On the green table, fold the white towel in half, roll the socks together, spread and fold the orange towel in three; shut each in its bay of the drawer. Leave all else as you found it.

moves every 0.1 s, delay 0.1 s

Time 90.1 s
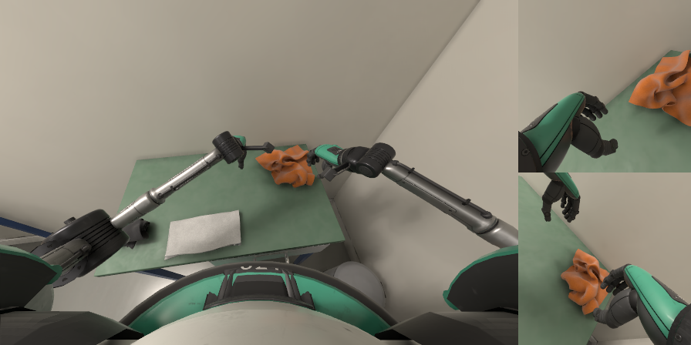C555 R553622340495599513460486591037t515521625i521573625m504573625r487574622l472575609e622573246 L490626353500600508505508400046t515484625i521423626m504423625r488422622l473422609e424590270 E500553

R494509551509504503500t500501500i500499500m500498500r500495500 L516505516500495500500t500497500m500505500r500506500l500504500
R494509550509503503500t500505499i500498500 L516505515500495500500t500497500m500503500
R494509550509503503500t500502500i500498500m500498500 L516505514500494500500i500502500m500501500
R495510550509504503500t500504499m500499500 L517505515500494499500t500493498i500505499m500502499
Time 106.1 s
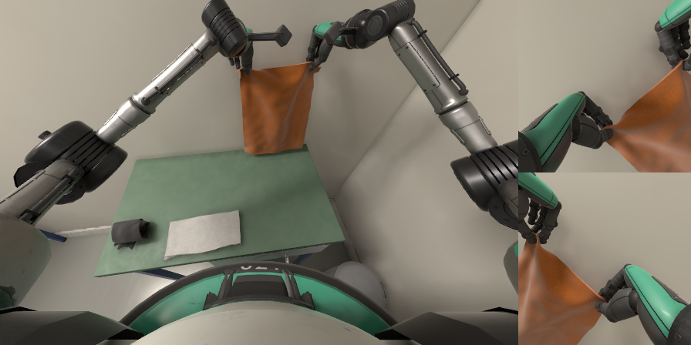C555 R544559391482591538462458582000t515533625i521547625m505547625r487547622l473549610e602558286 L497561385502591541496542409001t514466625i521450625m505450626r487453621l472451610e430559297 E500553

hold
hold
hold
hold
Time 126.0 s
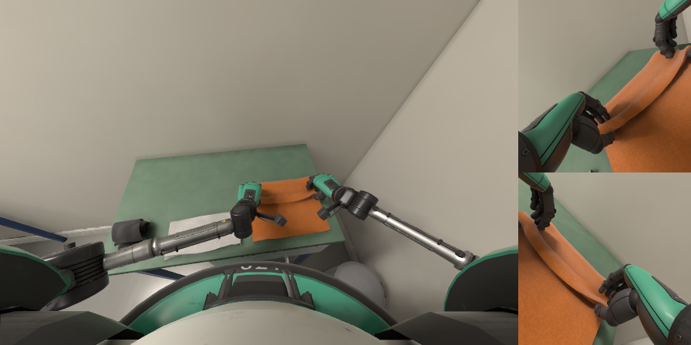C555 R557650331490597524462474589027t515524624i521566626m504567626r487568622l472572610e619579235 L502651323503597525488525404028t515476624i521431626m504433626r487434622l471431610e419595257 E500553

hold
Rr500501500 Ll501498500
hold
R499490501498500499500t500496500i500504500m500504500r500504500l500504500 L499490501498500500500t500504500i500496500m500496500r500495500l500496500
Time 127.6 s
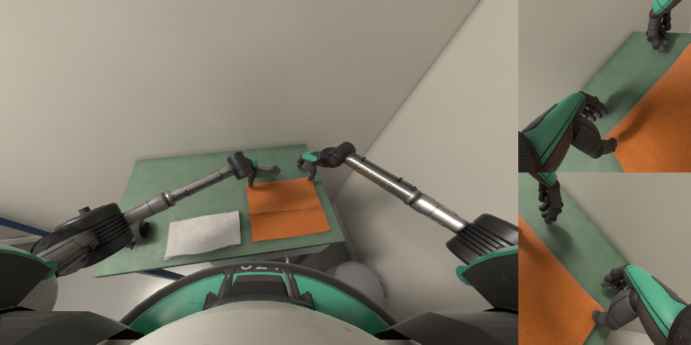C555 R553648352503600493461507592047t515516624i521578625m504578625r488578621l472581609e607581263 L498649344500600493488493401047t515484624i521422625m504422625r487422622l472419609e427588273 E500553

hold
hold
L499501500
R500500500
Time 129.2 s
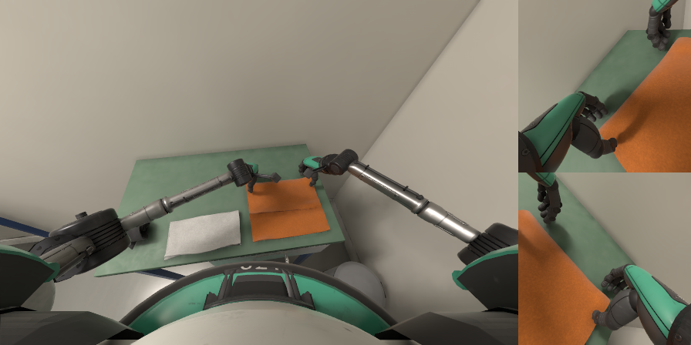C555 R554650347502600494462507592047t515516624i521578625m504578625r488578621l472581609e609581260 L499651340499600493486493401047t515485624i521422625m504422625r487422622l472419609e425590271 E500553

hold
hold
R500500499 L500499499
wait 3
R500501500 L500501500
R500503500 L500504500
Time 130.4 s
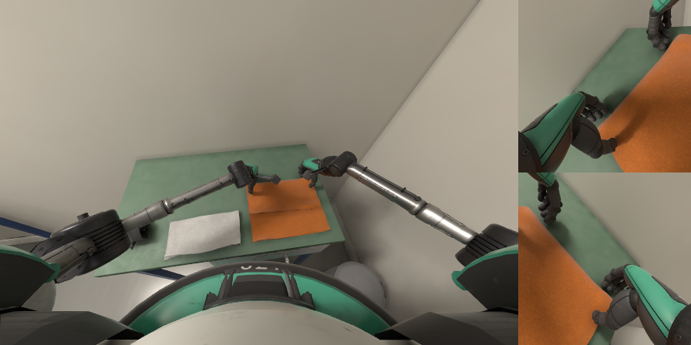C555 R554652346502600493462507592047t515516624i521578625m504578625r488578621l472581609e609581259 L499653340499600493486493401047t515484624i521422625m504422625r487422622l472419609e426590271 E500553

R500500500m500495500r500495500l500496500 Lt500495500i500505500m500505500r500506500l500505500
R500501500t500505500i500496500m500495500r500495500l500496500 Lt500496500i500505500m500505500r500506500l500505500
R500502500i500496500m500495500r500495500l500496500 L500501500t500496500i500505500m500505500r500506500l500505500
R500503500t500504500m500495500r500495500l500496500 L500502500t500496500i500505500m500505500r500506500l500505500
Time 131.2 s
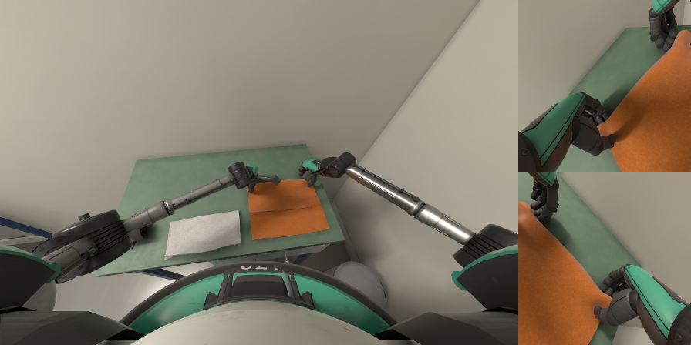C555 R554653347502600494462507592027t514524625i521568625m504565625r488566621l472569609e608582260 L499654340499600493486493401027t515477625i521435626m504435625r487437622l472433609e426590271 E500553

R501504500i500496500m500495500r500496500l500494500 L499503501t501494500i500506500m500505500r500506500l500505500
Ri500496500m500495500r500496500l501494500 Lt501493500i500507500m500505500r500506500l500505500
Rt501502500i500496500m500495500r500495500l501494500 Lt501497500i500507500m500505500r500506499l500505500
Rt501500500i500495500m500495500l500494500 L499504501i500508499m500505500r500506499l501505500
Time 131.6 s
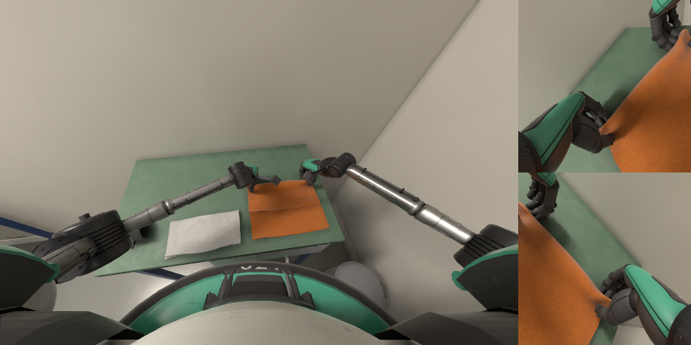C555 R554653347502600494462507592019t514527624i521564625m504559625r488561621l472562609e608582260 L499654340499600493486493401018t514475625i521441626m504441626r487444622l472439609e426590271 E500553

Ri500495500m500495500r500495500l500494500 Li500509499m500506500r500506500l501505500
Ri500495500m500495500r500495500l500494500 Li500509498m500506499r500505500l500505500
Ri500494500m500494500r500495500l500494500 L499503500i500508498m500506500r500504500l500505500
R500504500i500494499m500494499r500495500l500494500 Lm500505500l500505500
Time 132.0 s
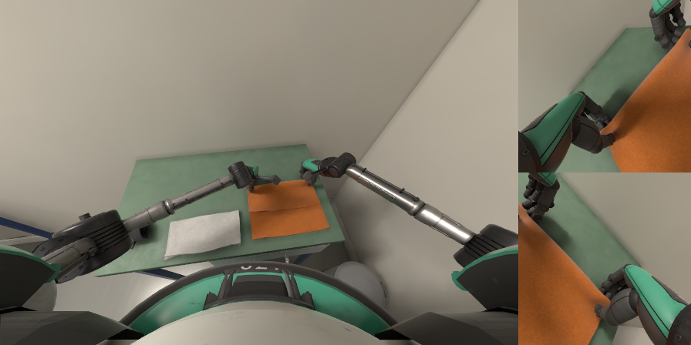C555 R554653347502600494462507592014t515526624i521558626m504554626r488555622l472555610e608582260 L499654340499600493486493401012t514476625i522448626m504448625r487451622l472445609e426590271 E500553

Ri500494499m500494499r500495500 Lt501494499i499503499m500503500l500505500
Ri500494500m500495499r500495500 Lt501487498i499505498m500501499
Rr500496500 L499504500t502482496i499508497m500502498
Ri500494499 Lt502479495i499509497m501503498
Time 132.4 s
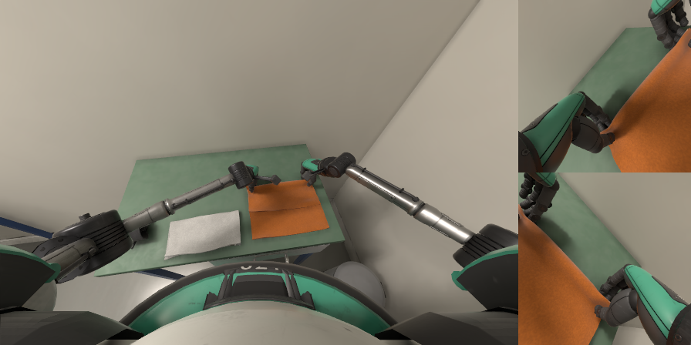C555 R554653347502600494462506592011t514525624i522553626m503549626r487549622l472550610e608582260 L499654340499600493486493401007t514473625i521451625m504451625r487453622l472451609e426590271 E500553

Rt501508499i499496498 Lt502481495i499509497
Rt501514498i499494498m501495498 Lt502481495m501504498
R502504499t502519496i499493497m501494497 Li499508497
Rt502520495i499493497 Lm500505498
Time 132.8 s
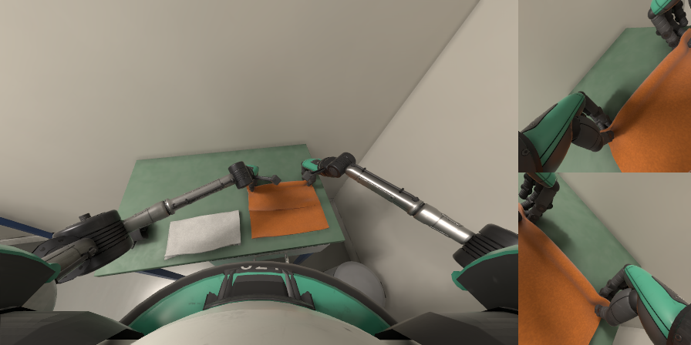C555 R554653347502600494462506592006t514527625i521548625m504549626r488547622l472550610e608582260 L499654340499600493486493401004t515471625i522452625m505451625r487453622l472451609e427590271 E500553

Li498509496
Lt502481495
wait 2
R503488493502500500500 L499488492502500500500
R504473485505500501500 L500472483505499500500
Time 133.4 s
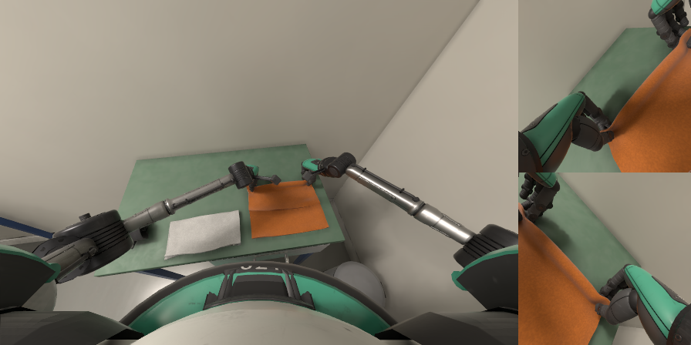C555 R554653347502600494462506592005t515529624i520549625m503549626r488547622l472550610e608582260 L499654340499600493486493401004t514471625i520453624m504451625r487453622l472451609e427590271 E500553

R506466478507500502500 L503466474507499500500
R507469471507499503500 L504471468508499499500
R508476464507499503500 L505478462508500499500
R508484460508500503500 L505484459508500499500e488504483
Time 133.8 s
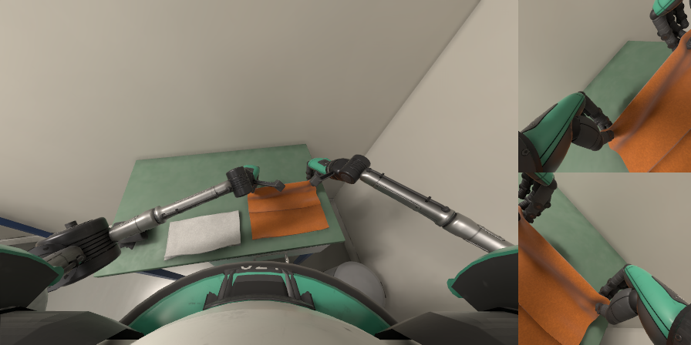C555 R556641338499600502462498592004t515530624i521550625m503549626r488547622l472550610e618576250 L500642331500600502487502401003t514470625i520453624m504451626r487453622l472451609e421591266 E500553

R508494458508500503500 L506494458508500499500e491505481
R508503458507500503500 L506503457508500499500e494507478
R508510458507500503500i500490496 L506511458508500500500e496508476
R507517459507500503500 L505517459508500500500e498508476
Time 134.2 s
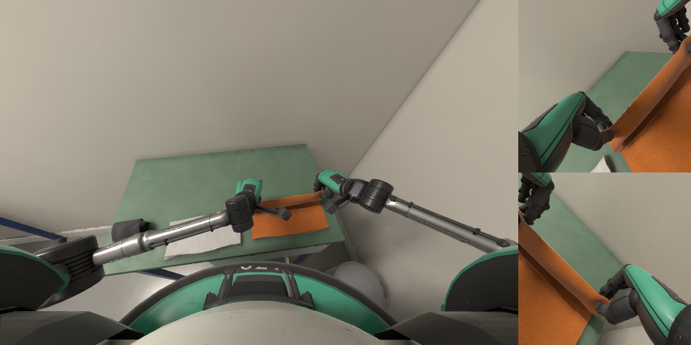C555 R558638322495599513462486592004t515530624i521551626m503550627r488547622l472550610e627565236 L503639314502599514487514402003t514470625i520453624m504450626r487453622l472451609e417593257 E500553

R506524464507499503500 L505525464507500499500
R506529470506499502500 L505529470506500499500m500506497
R504521482503500501500 L503521482
R502509493
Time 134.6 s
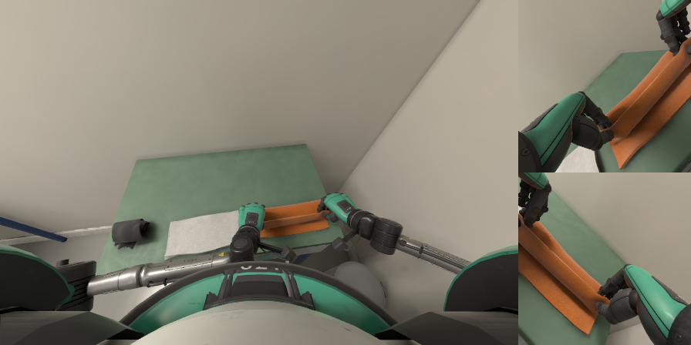C555 R560647307490597523462475589004t516531624i523550626m503550627r488547622l472549610e627564223 L505648300502597524488524404003t514470625i520453624m504450626r487453622l472451609e417597248 E500553

hold
hold
hold
hold
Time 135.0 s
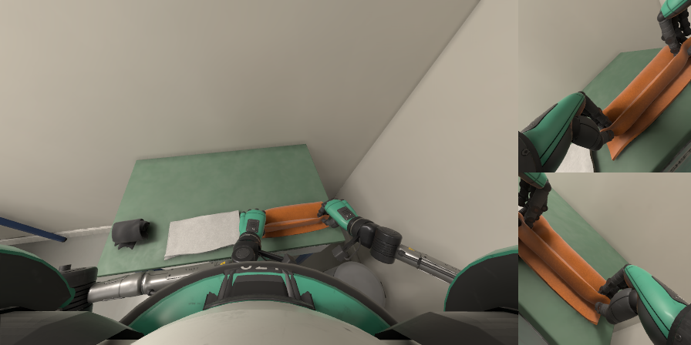C555 R561649306490597523463475589004t516531624i523550626m503550627r488547622l472549610e626566220 L505650298502597525488525404003t514470625i520453624m503451626r487453622l472451609e417597247 E500553

Rt501515496i498492497m501494497r500501500l500501500 Lt502483495i500507498m501504498r500499500l500499500
Rt500507498i498502500m500504499r499509501l498508501 Lt501491497i501494501m501495499r500491501l497492501
Rt499496500i499515501m500516499r499519501l498521501 Lt501503499i501483501m500483500r499484501l499480501
Rt499491500i500520500m501519500r499522501l500522500 Lt500510500i500479501m500479500r500477500l500477500
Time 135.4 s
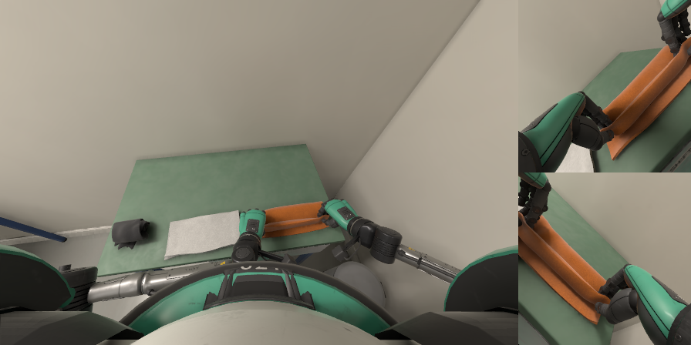C555 R561649306490597523463475589005t516531624i522552626m503551627r487549622l472551610e626566221 L505650298502597525488525404004t515469625i521450625m504449626r487451622l471449610e417597247 E500553

Rt499488501i499518500m501514499r501513499l501514499 Lt500513501i499482500m500481500l502486499
Rt500492500i499511498m501510499r501509499l502506499 Li499486499m500491500r501491499l501493499
Rt500497500i499504499m500505499l501504499 Lt500503500i500495499r501496500l501496499
Li500499500
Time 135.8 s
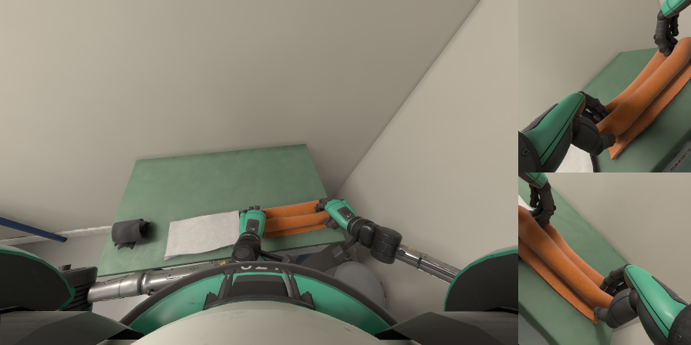C555 R561649306490597523463475589034t515521624i521572626m504570625r487569622l472572610e626566221 L505650298502597525487525404036t515479625i521428626m504427625r487429622l472428609e417597247 E500553

Lt500499500l501498500
Ri500499500
R500494501499500500500t500497500i500503500m500504500r500504500l500504500 L500495500499500500500t500503500i500497500m500496500r500496500l500496500
R499481501496500498500 L501482501495500500500
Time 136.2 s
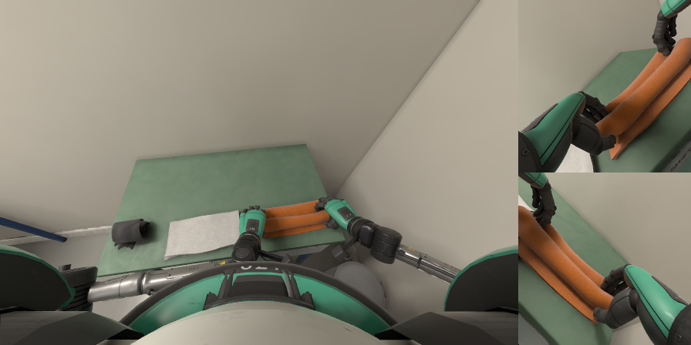C555 R561649306490597523463475589037t515521624i521573625m504573625r487573622l472575609e626566221 L505650298502597525487525404036t515479625i521427626m504427626r488427622l472425609e417597247 E500553

R499469502493500497500 L501471502492500500500
R499465502491500497500 L500466502491500501500e501497512
R499470501492499497500 L500471501492500501500t500501500e502497512
R499483500 L501483501
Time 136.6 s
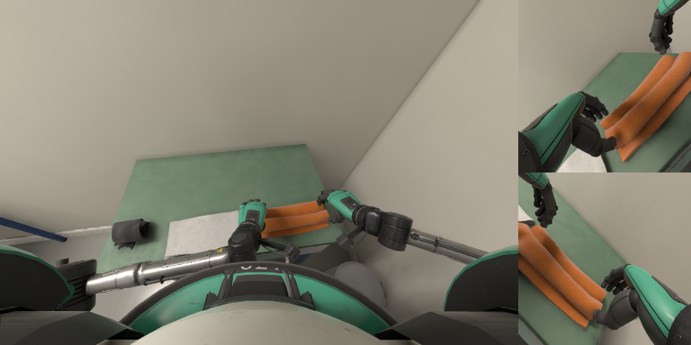C555 R561637306494599514462485591043t515518624i521576625m504577625r487576622l472579609e631554229 L506638298502599515487515402043t515482625i521424626m504423626r488423622l472421609e417596249 E500553

L500494500498500500500
hold
L500500500
R500501500499501499500t500496500i500504500m500504500r500504500l500504500 L501502501499500500500t500504500i500496500m500496500r500496500l500496500
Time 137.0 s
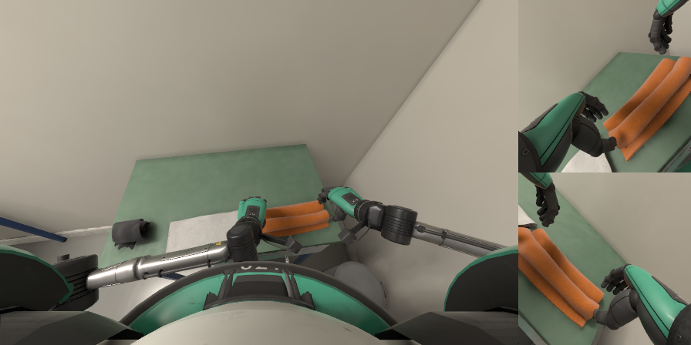C555 R561635306495599511461488591043t515518624i521576625m504577625r487576622l472579609e632550232 L506636298502599512487512401044t515483625i521424626m504423626r488423622l472421609e417596251 E500553

R499505500495501498500t500490500i500510500m500509500r500510500l500509500 L503505502496499501500t500509500i500490500m500491500r500491500l500491500
R498508500493501497500t500489500i500511500m500510500r500511500l500509500 L504508502493498501500t500510500i500489500m500490500r500490500l501492500
R497509499492501497500i500507500 L505509502491498501500i500493500
R497510498491501497500l501502500 L504510502491499501500
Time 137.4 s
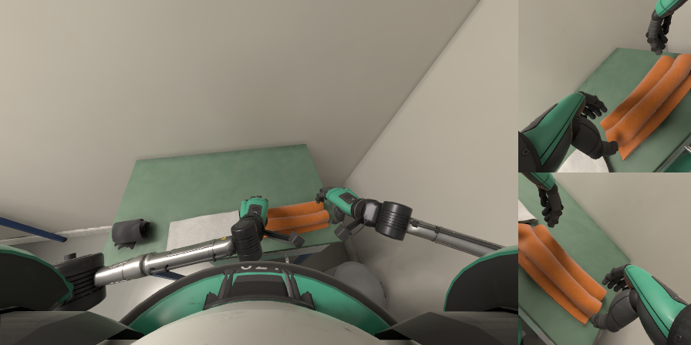C555 R560637305498600505462495592062t514508624i521586625m504586625r487586622l472588609e632554232 L507638299501600505489505401062t515491625i521414626m504414626r488414622l473413609e420597252 E500553

R497510498491501497500 L504510502491499501500
R496510498492501497500 L504511502492499501500
R497513499494501497500 L504513501494499501500
R498516499496501498500 L503516501496500501500
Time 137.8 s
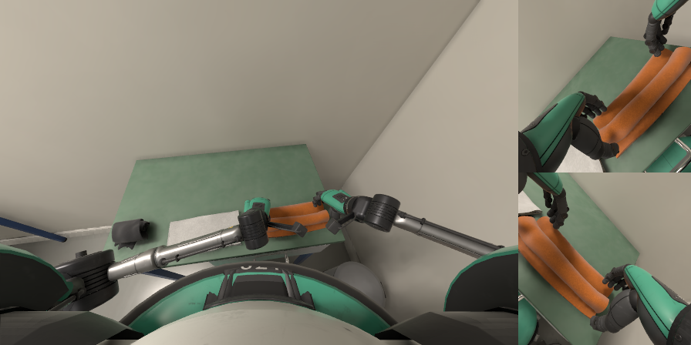C555 R559641304503600493463508593066t515506624i521587625m504587625r487588622l473589609e629561233 L509643299499600492490492401065t515493625i521413626m504413626r488413622l473412609e424598254 E500553

R499519498 L501519500498500500500
R500518498 L500518499
R501511498 L500511498
R500503499 L500503499
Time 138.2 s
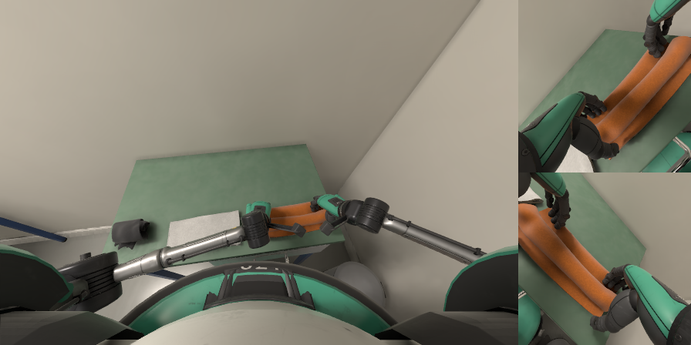C555 R559649303504599490464511593066t515506624i521587625m504587625r487588622l473589609e626567233 L509650299499599490491490401065t515493625i521413626m504413626r488413622l473412609e425599253 E500553

R500500500
hold
Lm501500500
hold
R500497495498499499500 L500498495497500501500
R501495489495499499500 L501495489495500501500e501500503
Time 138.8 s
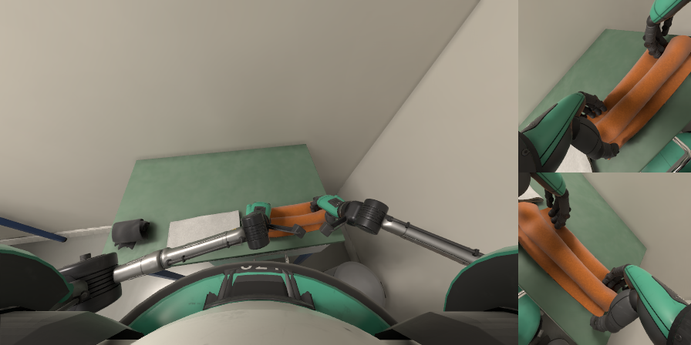C555 R559649303504599490464511593066t515506624i521587625m504587625r487588622l473589609e626568233 L509650298499599490491490401065t515493625i521413626m504413626r488413622l473412609e425599253 E500553

R502495485494500498500 L502494484494500500500
R502496483495500498500 L502496483495500500500
R502497482496500499500 L503497482495500501500
R502497482497500499500 L503497482496500501500
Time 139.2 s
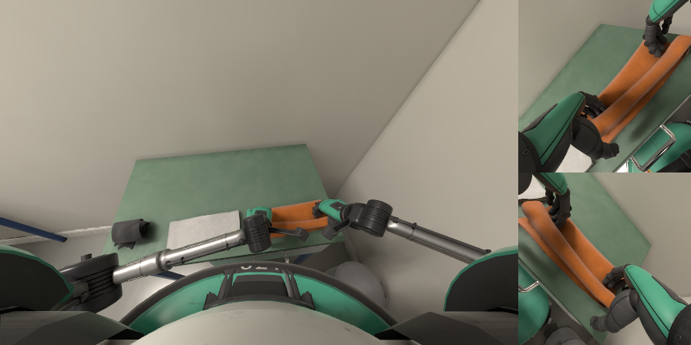C555 R560647296507598483464518591066t515506624i521587625m504587625r487588622l473589609e627565233 L510648292498598482491482402065t515493625i521413626m505413626r488413622l473412609e426599252 E500553

R501498488498500499500 L502498487
hold
R500500499499500500500
hold
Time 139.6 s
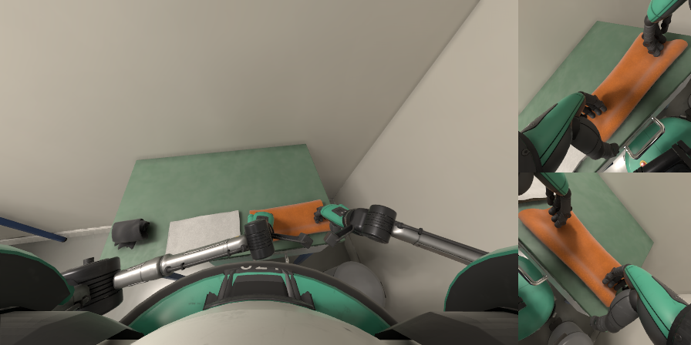C555 R560646292507598481464521591066t515506624i521587625m504587625r487588622l473589609e629561232 L510648287498598480491479403065t515493625i521413626m505413626r488413622l473412609e426600251 E500553

hold
R498479509 L499479509
R496459518501500500500t500504500i500497500m500497500r500497500l500499500 L495460518t500498500i500502500m499503500r500502500l499503500
R489457526504500501500t500509500i500491500m500492500r500492500l500493500 L487460527502501499500t500492500i500507500m499508500r500508500l499505500e491490517
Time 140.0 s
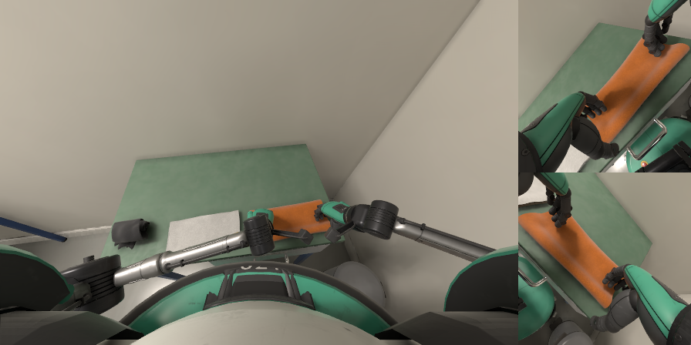C555 R560641295507598481464521591065t515506624i521587625m504587625r487588622l473589609e629561233 L510642290498598480491480403065t515493625i521413626m504413626r488413622l473412609e427600252 E500553

R482468529506500503500t500513500i500488500m500488500r500488500l500489500 L477474533504502499500t500499500i500502500m500503500r500505500l500503500
R475476532509501504500t500512500i500488500m500488500r500488500l499489500 L469485539507502499500t501495500i500502500r500505500l500503500
R472481533510501504500t501501500i500499500m500499500r500494500l499494500 L465491541508502499500t500499500i500502500m500503500l500503500
R471484534511501504500t501506499i500497499m500499499r500495500l500495500 L464493541508502499500t500497500i500505500m500505500r500505500l500504500
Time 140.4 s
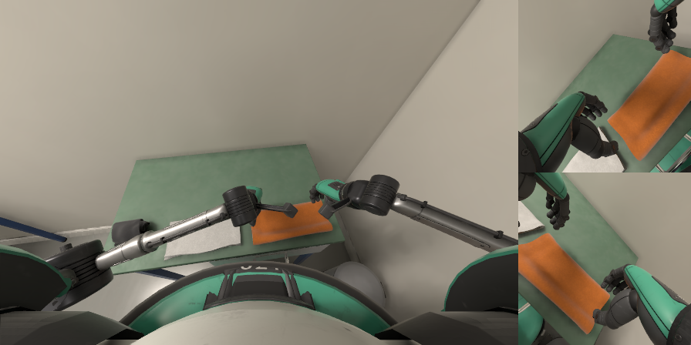C555 R552628307503599490464510593040t515519624i521574625m504574625r487575622l472577609e627564237 L500632304499599487489487402057t515489625i521417626m504417626r488419622l472418609e420595257 E500553

R471485534512501504500t500502500i500497500m500497500 L463494541508503499500t500496500m500505500l500503500
R472485534512501504500t500503500l500498500 L463494541509503499500t500496500i500505500m500504500
R473485532512501504500t500499500i500501500m500501500 L462494540509502499500t500499500i500501500m500501500
R476486528512501504500t500507499i500497499m500499499 L461493534508502498500t500494499i500504499m500503499e471477495
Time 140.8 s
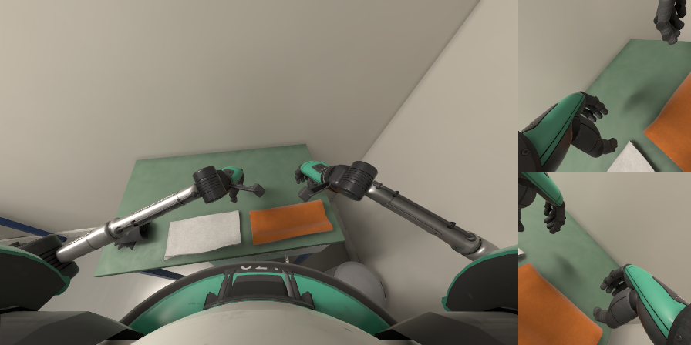C555 R540622322498600506465494594035t515521624i521572625m504572625r487572622l472574609e618578243 L485630322500600499484498401047t515485625i521422626m504423626r488423622l472421609e408587257 E500553

R479488524511501504500t500501500i500499500m500499500 L458494527508502498500t500498500i500501500m500501500e470474491
R483491519507500503500t500503500i500498500 L455494519506501499500t500496500i500503500m500502500e470472487
R487493515504500502500t500506499i500496500m500497500 L453494511t500501500i500499500m500499500
R492495510t500498500i500501500m500499500 L450494503501500500500
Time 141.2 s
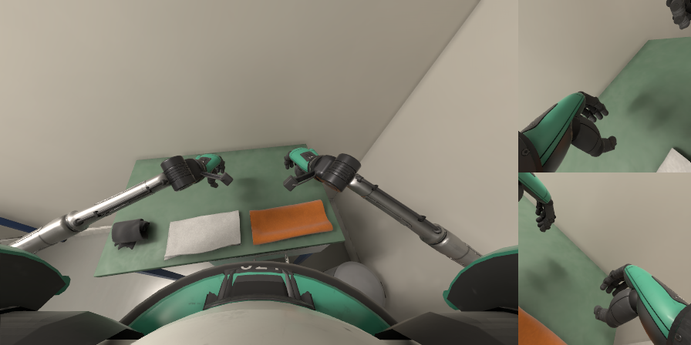C555 R532618332493598518466480592032t515524624i521570625m504572625r487572622l472574609e610585247 L467627333502600508483508402041t515481624i521425625m504425625r488423622l472421609e396577253 E500553

R496497505 L448494497i500499500m500499500
R498499502t500495501 L446494492
L445494490
L445494489
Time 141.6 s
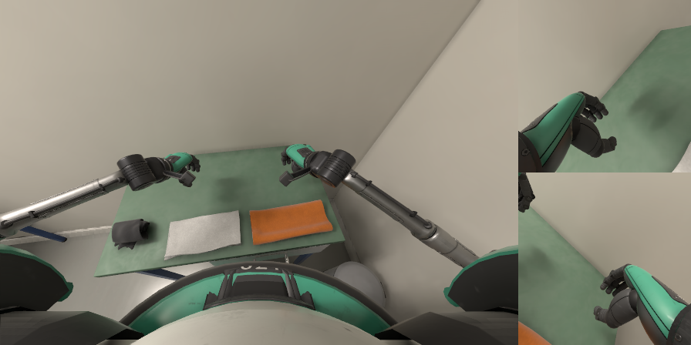C555 R530617334493598519467479592033t515523624i521571625m504571625r487572622l472574609e608587250 L445625331502600509483509402044t515482624i521424625m504423625r488423622l472421609e384561245 E500553

L445494488
L445495488
L445495489
L444495489499500500500
